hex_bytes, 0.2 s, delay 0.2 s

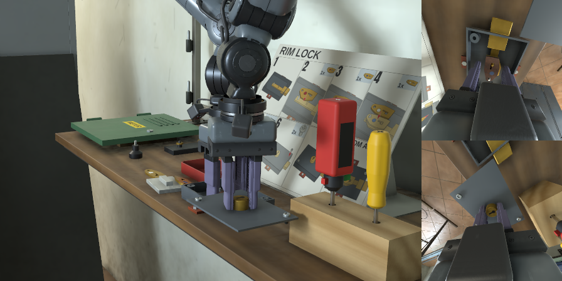R 47 296 870, 0 100 0, 99 0 13, 25. L 32 338 1039, 0 100 0, -86 0 -51, 49. Base. Camera 367, 0 23 97, 100 -1 0

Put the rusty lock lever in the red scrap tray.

800800800800800800FF27FA800801814811803FFF800800800
